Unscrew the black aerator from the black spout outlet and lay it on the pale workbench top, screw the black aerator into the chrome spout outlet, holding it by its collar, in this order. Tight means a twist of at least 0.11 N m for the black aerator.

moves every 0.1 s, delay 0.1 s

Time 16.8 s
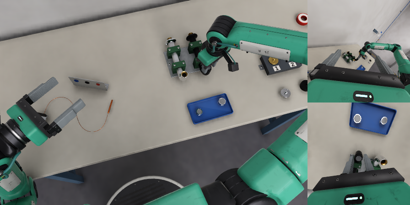C570 R549718362501600499422500438032e619628313 L449644308568508573570464439110e389728251

R500498498501506500500
R499498499502526501500
R498499499501544501500
R499499499500551500500e496497503
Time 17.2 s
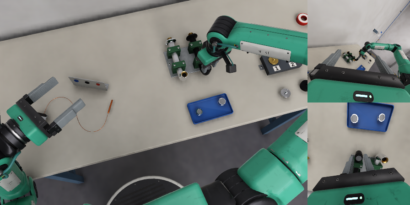C570 R549718362500600500408500461032e619628312 L449644308568508573570464439110e389728251

R499499499500553499500
R499499499500553500500
R499498499500553500500e498497501
R500498498500553500500
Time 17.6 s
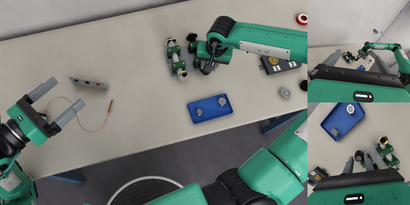C570 R548718362500600500408500539032e618626313 L449644308568508573570464439110e389728251

R500499498500553500500
R500499499500553500500
R500499499500552499500e497496502
R500498499500552499500
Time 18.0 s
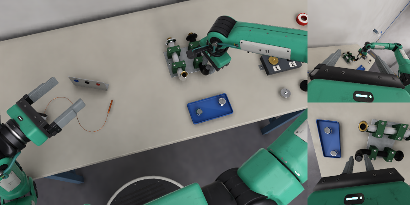C570 R548718362500600500465500593032e617624313 L449644308568508573570464439110e389728251

R500499499500553500500
R499499499501553500500
R499499498501553500500e495495502
R499498498500553500500
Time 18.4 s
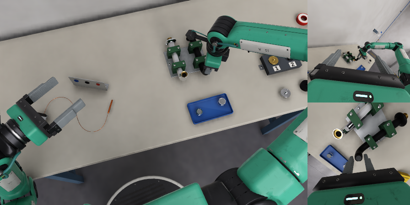C570 R548718362500600500543500590032e616621313 L449644308568508573570464439110e389728251

R500499498500553500500
R500498499500552499500e494493503
R500498499500552499500
R500499499500553500500
